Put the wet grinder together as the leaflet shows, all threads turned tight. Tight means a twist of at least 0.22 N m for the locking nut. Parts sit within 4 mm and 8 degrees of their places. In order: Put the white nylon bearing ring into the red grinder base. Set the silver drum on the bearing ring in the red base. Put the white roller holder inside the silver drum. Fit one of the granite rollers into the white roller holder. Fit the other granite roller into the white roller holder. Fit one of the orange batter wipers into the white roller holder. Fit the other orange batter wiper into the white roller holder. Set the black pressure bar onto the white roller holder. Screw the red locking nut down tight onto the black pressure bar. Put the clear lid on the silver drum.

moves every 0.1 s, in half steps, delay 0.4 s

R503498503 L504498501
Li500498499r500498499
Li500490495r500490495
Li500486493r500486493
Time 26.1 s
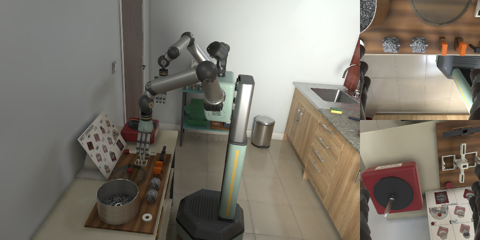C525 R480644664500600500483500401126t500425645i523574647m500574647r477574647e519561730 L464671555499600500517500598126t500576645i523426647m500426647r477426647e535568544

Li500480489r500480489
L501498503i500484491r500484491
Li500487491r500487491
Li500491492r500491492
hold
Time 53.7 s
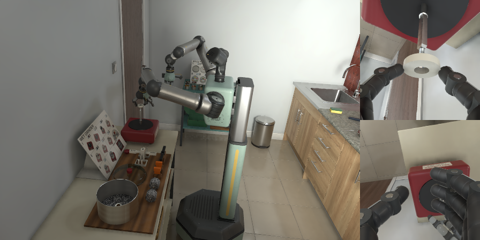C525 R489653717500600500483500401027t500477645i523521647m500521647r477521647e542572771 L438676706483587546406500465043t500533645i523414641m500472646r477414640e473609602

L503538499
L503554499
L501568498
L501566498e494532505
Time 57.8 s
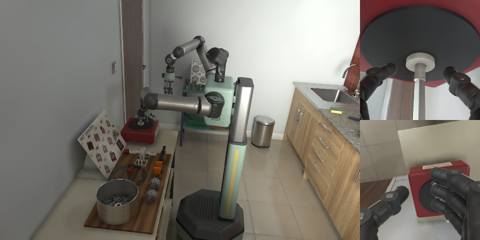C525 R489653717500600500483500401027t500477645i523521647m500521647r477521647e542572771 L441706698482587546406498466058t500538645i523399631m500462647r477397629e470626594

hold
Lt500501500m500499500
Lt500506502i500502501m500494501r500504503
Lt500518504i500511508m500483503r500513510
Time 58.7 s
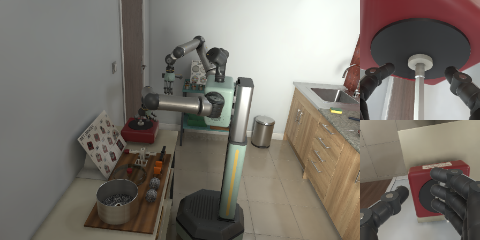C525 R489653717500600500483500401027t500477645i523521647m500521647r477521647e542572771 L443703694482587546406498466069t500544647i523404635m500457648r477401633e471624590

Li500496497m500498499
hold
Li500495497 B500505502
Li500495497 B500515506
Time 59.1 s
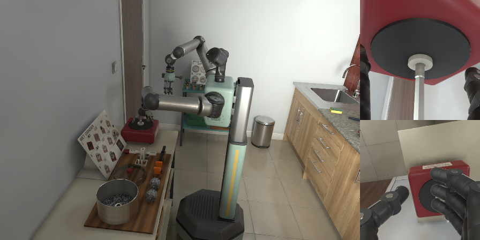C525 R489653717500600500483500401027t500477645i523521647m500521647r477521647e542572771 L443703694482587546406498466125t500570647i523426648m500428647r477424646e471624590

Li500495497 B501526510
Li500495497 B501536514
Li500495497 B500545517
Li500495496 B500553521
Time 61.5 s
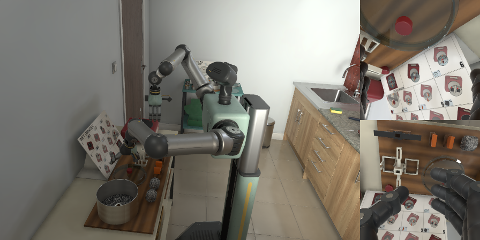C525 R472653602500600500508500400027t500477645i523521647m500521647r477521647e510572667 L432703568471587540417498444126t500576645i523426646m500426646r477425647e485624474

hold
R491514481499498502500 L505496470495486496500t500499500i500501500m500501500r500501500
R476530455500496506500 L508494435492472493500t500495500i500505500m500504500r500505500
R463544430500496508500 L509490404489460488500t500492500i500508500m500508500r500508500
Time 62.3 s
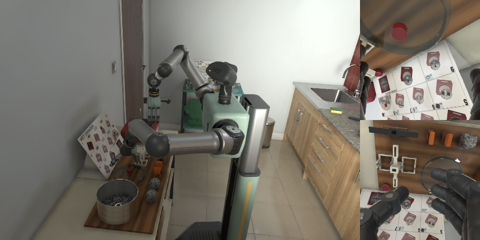C525 R469656597498600500510500400027t500477645i523521647m500521647r477521647e506572663 L433702562470589534423498436126t500574645i523428647m500427647r477427647e487623471

R450560411496494511500e454532414 L512490376490446478500t500494500i500511500m500511500r500511500e528454477
R450560413496494511500e459538412 L510488375493446477500t500494500i500511500m500511500r500511500e529452482
R450558413496494513500e463542411 L510488375496446478500t500493500i500512500m500511500r500511500e529462482
R450558411496492513500e469546411 L510488375498446479500t500492500i500512500m500512500r500511500e526480479
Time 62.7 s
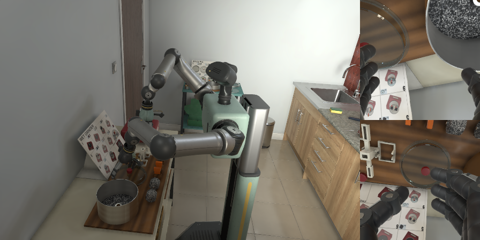C525 R458668578491600499514501401027t500477645i523521647m500521647r477521647e494575645 L435700535472595515453500412105t500562645i523440647m500440647r477440647e492618463

R450560411496492513500e474550408 L510490382500450479500t500491500i500512500m500512500r500511500e522482484
R452560414496494511500 L508492406501460484500t500491500i500512500m500512500r500511500e513486492
R454554420496494511500 L505492439500472487500t500490500i500512500m500512500r500512500
R463542438497494510500 L505496470t500490500i500512500m500512500r500512500
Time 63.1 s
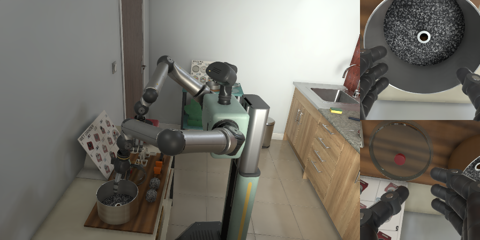C525 R447682558483599497518500402027t500477645i523521647m500521647r477521647e485583626 L437699507486599502492500400085t500556646i523453647m500453647r477453647e500609457

R475526461498496508500 Lt500490500i500511500m500511500r500512500
R489512482 L503498503500500500500t500490500i500505500m500506500r500506500
Lt500490500i500504500m500505500r500506500
R501498503 Lt500489500
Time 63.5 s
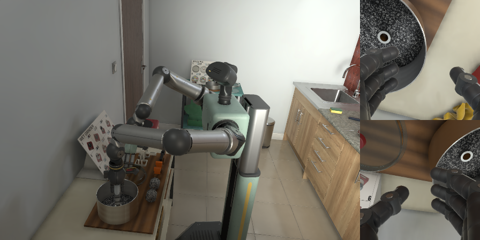C525 R436695539476597494523500403027t500477645i523521647m500521647r477521647e481593606 L439697486498600500523501403063t500547646i523467647m500467647r477465647e504606453

Lt500488500i500502500
L501498503t500495498i500503499m500503499r500503499
Lt500487496i500507498m500507498r500507498
Lt500496500i500501500m500499500r500500499
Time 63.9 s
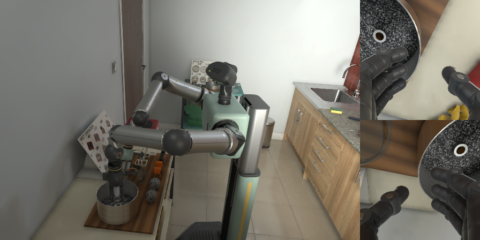C525 R433699533473596493525500403027t500477645i523521647m500521647r477521647e480598601 L439697485499600501524501403043t500536646i523476647m500476647r477475647e504606453

L503496505t500494499i500501500m500501500r500501500
Lt500501501i500497501m500496501r500496501
hold
L501498503
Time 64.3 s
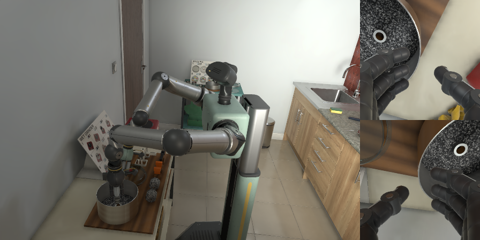C525 R433699533473596493525500403027t500477645i523521647m500521647r477521647e480598601 L439697485499600501524501403029t500526644i523479646m500480646r477480646e504606453

Lm500499500r500499500
R499510502 L504512501i500499500
R493532502 L506536502
R489554501e480552492 L508556500
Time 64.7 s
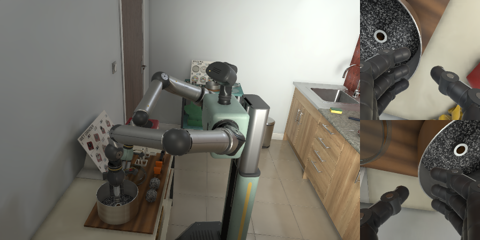C525 R433699533473596493525500403027t500477645i523521647m500521647r477521647e480598601 L439697485499600500524501403027t500523644i523479646m500479646r477478647e504606453

R484564499e477564493 L504568499497500501500
R485558500t500502500i500498500m500498500r500498500e480564492 L504564501t500498500i500502500m500502500r500503500
R489544501t500504499i500497499m500497499r500497499e488546490 L503546503t500495499i500503499m500503499r500503499
R496524501499502502500t500501500i500499500m500499500r500499500 L503524503t500499500i500501500m500501500r500501500
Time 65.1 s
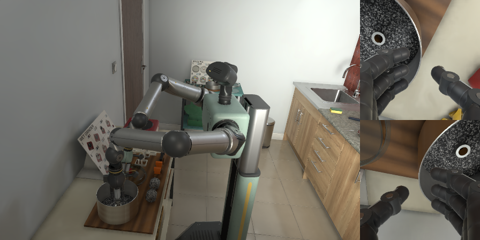C525 R431703533473596493525500403027t500477645i523521647m500521647r477521647e479600600 L440702485499600500524501403028t500524645i523478647m500478646r477478647e503608453

Rt500502500i500499500m500499500r500499500 Lt500498500i500501500m500501500r500501500
Rt500508498i500496499m500496499r500496499 Lt500491497i500505499m500505499r500505499
Rt500501500i500499500m500499500r500499500 Lt500499500i500501500m500501500r500501500
Rt500508498i500496499m500496499r500496499 Lt500492498i500504499m500504499r500504499
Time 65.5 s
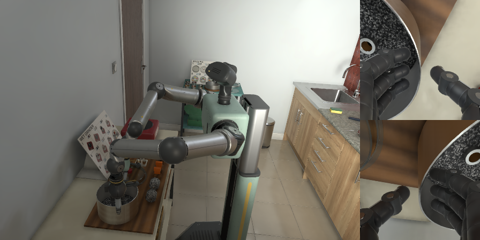C525 R428715533473596493524500403024t500478644i523520646m500520646r477520646e475611599 L440715485499600500524500403024t500522644i523480646m500480646r477480646e501614452

Rt500498502i500501501m500501501r500501501 Lt500503502i500499501m500499501r500499501
Rt500502502i500497501m500497501r500497501 Lt500499502i500503501m500503501r500503501
Rt500502502i500497501m500497501r500497501 Lt500499502i500503501m500503501r500503501
Rt500504500i500495500m500495500r500495500 Lt500497501i500505500m500505500r500505500
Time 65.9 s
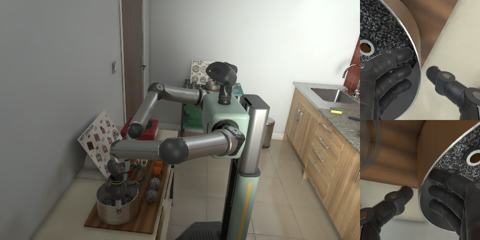C525 R428715532473596493524500403018t500482644i523518646m500518646r477518646e475612598 L440715485499600500524500403018t500517643i523482646m500482646r477482646e501615452

Rt500506500i500494500m500494500r500494500 Lt500495500i500505500m500505500r500506500
Rt500506500i500495500m500495500r500495500 Lt500495500i500505500m500505500r500505500
Rt500505500i500495500m500495500r500495500 Lt500495500i500505500m500505500r500505500
Rt500505500i500494500m500494500r500494500 Lt500495500i500506500m500505500r500501500
Rt500505500i500494500m500494500r500499500 Lt500495500i500501500m500505500
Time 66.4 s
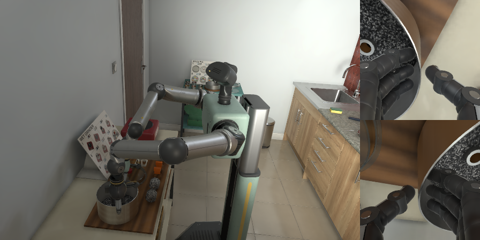C525 R428715532473596493524500403011t500485645i523514647m500514647r477514647e475612598 L440715485499600500524500403012t500516645i523486647m500486647r477486647e501615452

Rt500503499i500498499m500499499r500498499 Lt500495500i500500499m500505500
Rt500514493i500492496m500494497r500492496 Lt500490495i500508497m500505498r500508497
Rt500524485i500486493m500489494r500485493 L502500501t500480488i500515494m500511494r500514494
Rt500529480i500483491m500485492r500482491 Lt500473481i500520491m500516491r500519491
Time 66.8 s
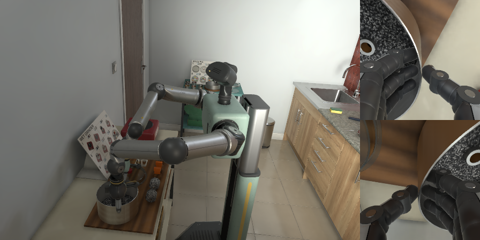C525 R428715532473596493524500403001t500490645i523510647m500508647r477510647e475612598 L440715485499600500524500403002t500510645i523489648m500491647r477489647e501615452

Rt500528482m500486493r500483492
Ri500483491m500486493r500483492 Lt500473482r500518492
Ri500483492 Lt500474483
hold
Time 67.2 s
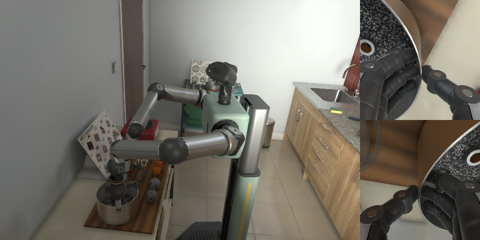C525 R428716532473596493524500403000t500492645i523509647m500506646r477509647e475612598 L440715485499600500524500403000t500507644i523490647m500493646r477490647e501615452

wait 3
R504494501
hold
hold
R504464501 L502466501
R504430501 L502432501
R501392504 L501392504e515448507
R505374506 L505374506e515440513
R505390506 L506390506500500500500e512442516
R505426506 L505424506e507452519
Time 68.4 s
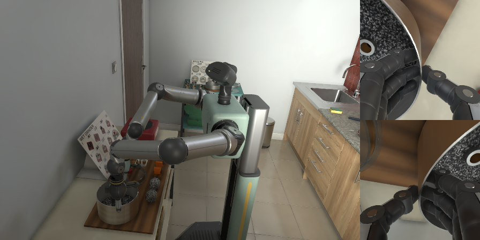C525 R428714532473596493524500403000t500492644i523509647m500506646r477509646e476611599 L440714485499600500524500403000t500507644i523491647m500493646r477491647e502615452

R501464503 L501462503e499474516
Le494492511
L500492500
hold
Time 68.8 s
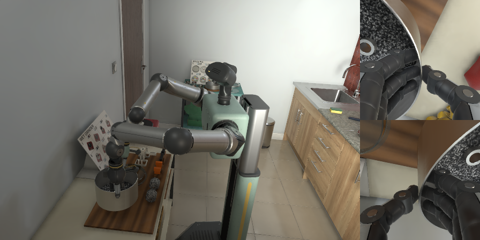C525 R428692532472596493524500403000t500492644i523509647m500506646r477509646e479599602 L440692485499600500524501403000t500507644i523491647m500493646r477491647e506603453

hold
hold
Ri500482491m500487494 L505492504
R503492503 L507492504
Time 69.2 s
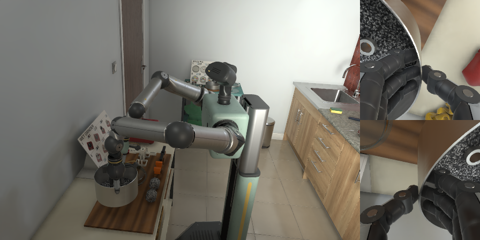C525 R428688532473596493524500403000t500492644i523509647m500506646r477509646e480597602 L440688485499600500524501403000t500507644i523491647m500494646r477491647e507600454

hold
hold
hold
B500496500
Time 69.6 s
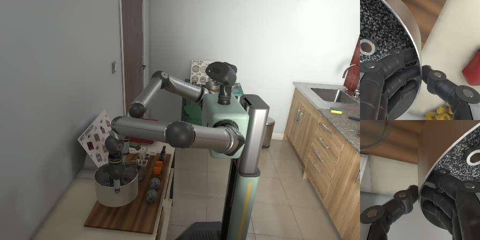C525 R428688532473596493524500403000t500492644i523509647m500506646r477509646e480597602 L440688485499600500524500403000t500507644i523491647m500494646r477491647e507599454

B499490499
B498481498
B496473496
B495464495
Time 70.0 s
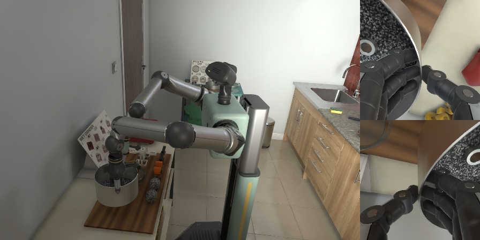C525 R428688532473596493524500403000t500492644i523508647m500506646r477509646e480597602 L440688485499600500524500403000t500507644i523491647m500494646r477491647e507599454

B495458494
B495452494
B494445493
B493441492
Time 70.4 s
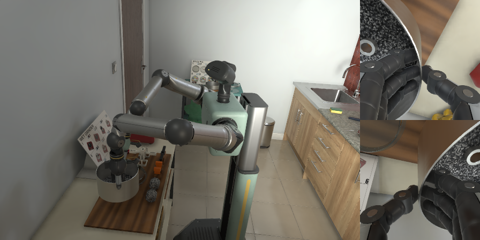C525 R428688542473596494523500403000t500492644i523508647m500506646r477509646e481596610 L440688495499600500523501403000t500507644i523491647m500494646r477491647e506599462

B492437491
B491434491
B491431491
B491430491
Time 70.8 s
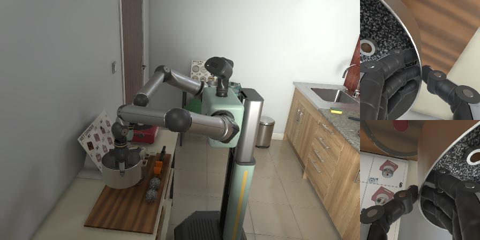C525 R429688567473596494521500402000t500492644i523508647m500506646r477509646e482597633 L439688520499600500521501402000t500507644i523491647m500494646r477491647e505599484

B492430491
B492431491
B492433491
B492435491
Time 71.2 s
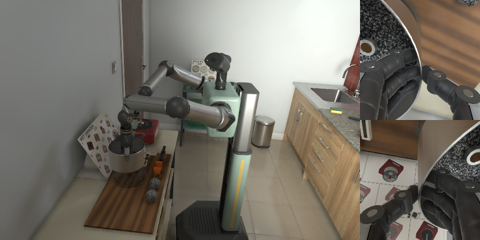C525 R430688601472596495519500402000t500492644i523508646m500506646r477509646e486597664 L440688553499600500519500402000t500507644i523491647m500494646r477491647e505599514

B492438491
B493441492
B494448493
L503494499 B494453494
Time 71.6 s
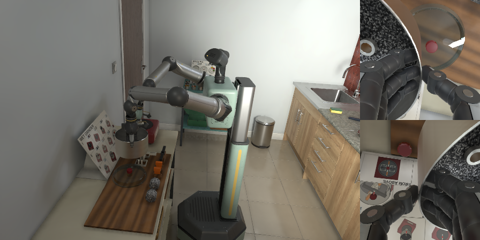C525 R432688635472596495516500401000t500492644i523508647m500506646r477509646e490597696 L441688587499600500516500401000t500507644i523491647m500494646r477491647e505600547

B495460495
B496468496
B497476497
B498483498
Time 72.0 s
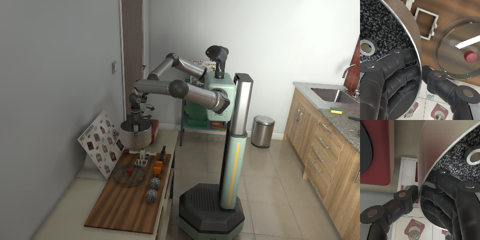C525 R435688664472596496514500401000t500492644i523508646m500506646r477509646e494597724 L442688615499600500514500401000t500507644i523491647m500494646r477491647e505600574

B499491499
hold
hold
hold
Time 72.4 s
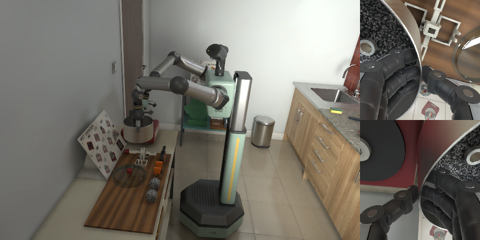C525 R437688678472596496513500401000t500492644i523508646m500506646r477509646e497597740 L443688630499600500513500401000t500507644i523491647m500494646r477491647e506600590

hold
hold
hold
hold
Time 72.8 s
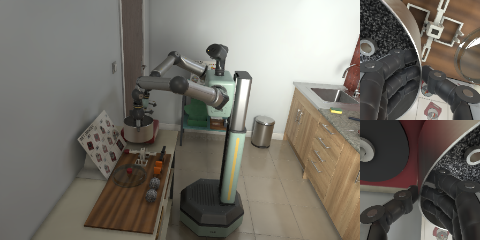C525 R437688679472596496512500401000t500492644i523508647m500506646r477509646e497597742 L443688630499600500513501401000t500507644i523491647m500494646r477491647e506600592

hold
R506486502i500481491m500488495r500482492 L504486501
R505462506 L505462506
R503432509 L505432510e507458523
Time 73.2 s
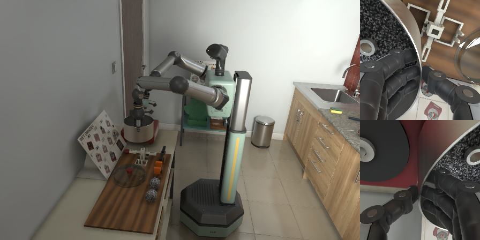C525 R437688679472596496512500401000t500492644i523508646m500506646r477509646e497597742 L444688631499600500512500401000t500507644i523491647m500494646r477491647e506600592

R502406521499498502500 L506406521500498500500e512440535
R502392534500496500500 L508390534499496502500e514430550
R500388548500496500500 L508388549497496501500e515426566
R497394558500494500500 L506394561498494499500e512430575
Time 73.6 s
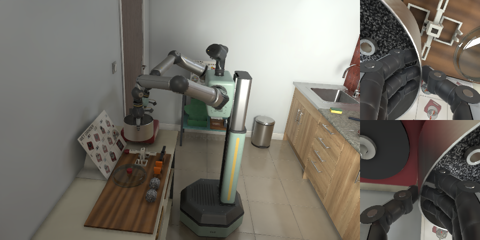C525 R437684679472596496512500401000t500492644i523508647m500506646r477509647e498595743 L443684631499600500513501401000t500507644i523491647m500494646r477491647e507598592

R494416578500494500500 L503414578500494500500e505442583
R492440594500494500500 L501440597500494500500e496460587
R491470608500494500500 L501468609498494499500e482482584
R491490615500494500500 L501488616498494499500e473498580
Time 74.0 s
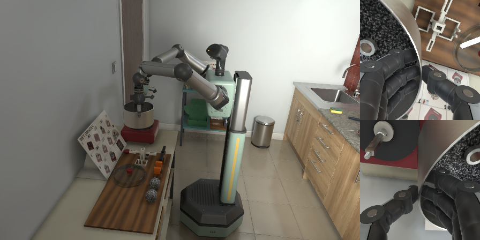C525 R436662687472596495516499401000t500492644i523508647m500506646r477509647e503585748 L444663639499600500515500401000t500507644i523491647m500494646r477491647e511584601

R493500615500496500500 L501500616499494502500e471508579
R493500609502496501500 L503502612499496502500e473512580
R497498589502496501500 L505500590500496500500e480510571
R501498563 L506498563e485508554
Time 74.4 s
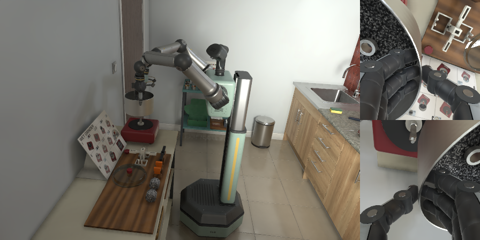C525 R434653707472596493520499402000t500492644i523508647m500506646r477509647e508578763 L444653660499600500520500402000t500508644i523491647m500494646r477491647e510575618

R503496530500498500500 L504494528e492506531
L505494504e496504511
Le498502506
L504492495
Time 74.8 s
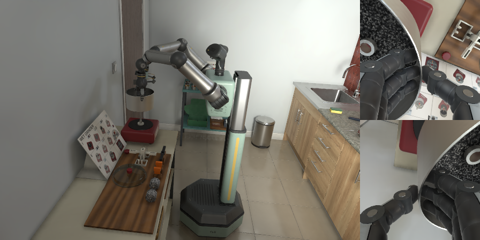C525 R431654729473596492524499403000t500492644i523508647m500506646r477509647e511579780 L443655682499600499524499403000t500507644i523491647m500494646r477491647e505576633

hold
L504492501499500502500t500474484i500518492r500518491
hold
hold
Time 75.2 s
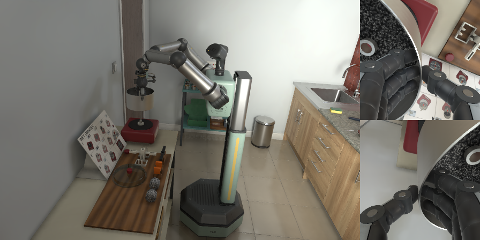C525 R431655731473596492524499403000t500492644i523508647m500506646r477509647e511579783 L443655684499600500524500403000t500508644i523491647m500494646r477491647e504577636

hold
hold
L505494497
L504494495
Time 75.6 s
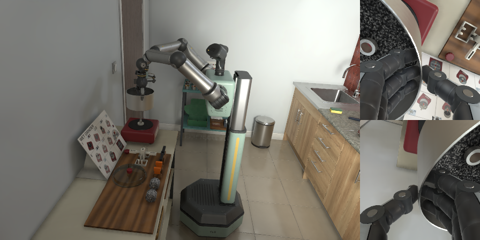C525 R431655731473596492524499403000t500492644i523508647m500506646r477509647e511579783 L443655684499600500524500403000t500508644i523491647m500494646r477491647e504577636

hold
hold
hold
R506506502 L509506499
R508518502 L511520499
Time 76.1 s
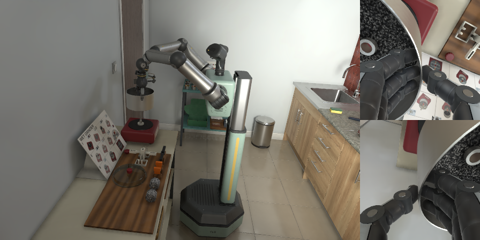C525 R431655731473596492524499403000t500492644i523508647m500506646r477509647e511579783 L443655683499600500524500403000t500508644i523491647m500494646r477491647e504577636

R507526504 L508526500
R505526504 L504526499
R504524501t500527483i500480490r500482491 L505526497
R504524501 L505526497500500500500e489516501
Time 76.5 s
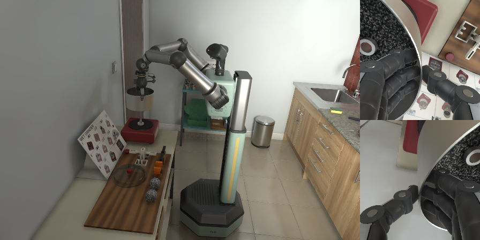C525 R431656731473596492524499403000t500492644i523508647m500506646r477509647e511579783 L443656683499600500524500403000t500508644i523491647m500494646r477491647e504577635

R506530502 L505530497e487518500
R506536502 L505538497e484522499
R504552501 L505552497e478528497
R504562501 L505564497e476536497
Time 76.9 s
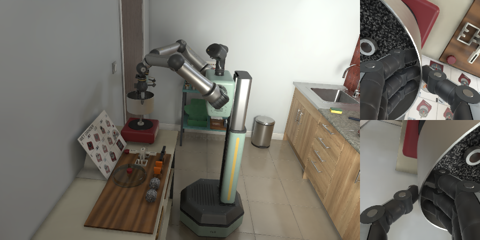C525 R432663731473596492524499403000t500492644i523508647m500506646r477509647e509583785 L443663684499600500524500403000t500508644i523491647m500494646r477491647e501580633

R504558501 L505558497e477534499
R504542501 L505542497e483526501
R506530502 L507530498e486520504
R506524502 L507526498e488518505
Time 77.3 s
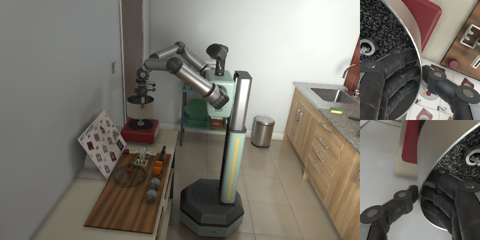C525 R432672731473596492524499403000t500492644i523508647m500506646r477509647e506587786 L443672684499600500524500403000t500508644i523491647m500494646r477491647e498585632

R504524501 L505524497e489516507
R504524501 L503522497e489518507
R504512501 L505512497e492512506
Le496506507
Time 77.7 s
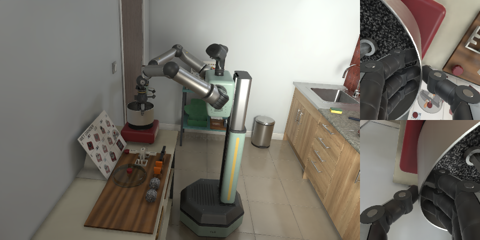C525 R431684731473596492524499403000t500492644i523508647m500506646r477509647e503592787 L443684684499600500524500403000t500508644i523491647m500494646r477491647e495590630

hold
hold
R504496501t500521488i500485492m500492496r500486493 L505498497t500480488i500513494m500511494r500514493
Rt500507497i500495498m500497499r500495498 Lt500493497i500505498m500504498r500505498
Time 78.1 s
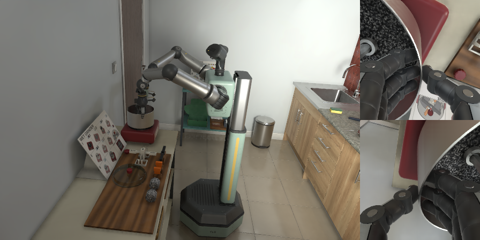C525 R431690731473596492524499403000t500492644i523508647m500506646r477509647e502595787 L443690684499600500524500403000t500508644i523491647m500494646r477491647e493593630

Rt500499500i500501500m500501500r500501500 Lt500501500i500499500m500499500r500499500
hold
Rt500499500m500501500 L503498497t500501500m500499500
Ri500500499r500500499 Li500500499r500500499
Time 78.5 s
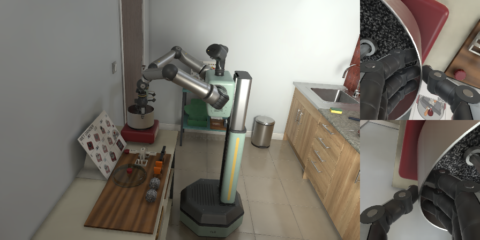C525 R431690731473596492524499403000t500492644i523508647m500506646r477509647e502595787 L443690684499600500524500403000t500508644i523491647m500494646r477491647e493594630

Rt500497499i500502499m500503499r500502499 Lt500503499i500498499m500498499r500498499
Rt500493499i500506499m500507499r500506499 Lt500507499i500494499m500493499r500494499
Rt500491500i500509500m500509500r500509500 Lt500509500i500492499m500490499r500492499
Ri500506500r500506500 Li500494500m500492501r500494500
Ri500503500r500502500 Li500498500m500496501r500498500
